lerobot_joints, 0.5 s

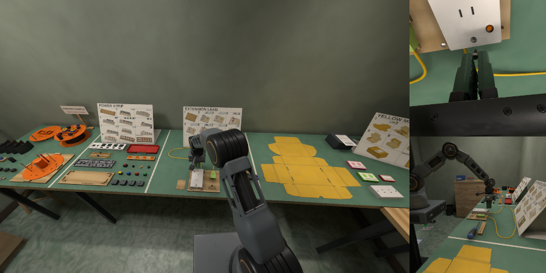R joints -20 47 87 0 46 26, 549 175 67, 0 0 -100, 11 99 0, 6. Torso joints 508. Base. Camera 24 162 745, 75 -4 -66, -6 -100 0
{"j1.pos": -19.6, "j2.pos": 46.5, "j3.pos": 87.2, "j4.pos": 0.1, "j5.pos": 46.5, "j6.pos": 26.1, "grip.pos": 6, "t1.pos": 508.5, "forward.pos": 0.0, "left.pos": 0.0, "turn_left.pos": 0.0}

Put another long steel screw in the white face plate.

{"j1.pos": -20.0, "j2.pos": 46.3, "j3.pos": 89.2, "j4.pos": -0.1, "j5.pos": 44.8, "j6.pos": 26.6, "grip.pos": 0, "t1.pos": 508.5, "forward.pos": 0.0, "left.pos": 0.0, "turn_left.pos": 0.0}
